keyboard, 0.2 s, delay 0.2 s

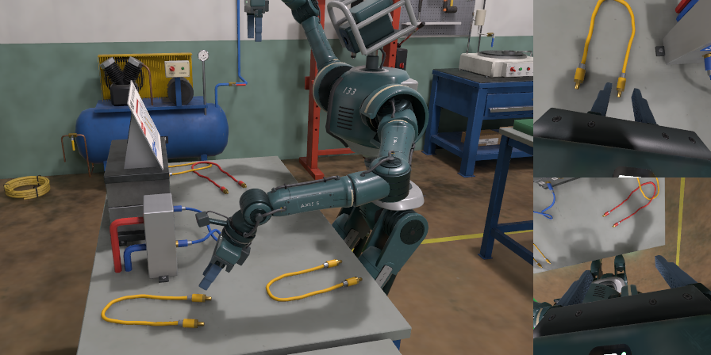R -39 149 1670, 0 100 0, -23 0 97, 110. L -127 602 935, -52 85 4, 7 -1 100, 36. Base. Camera 1517, 0 36 93, 100 -1 0

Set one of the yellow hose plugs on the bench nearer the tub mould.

L> a2 f4 w1
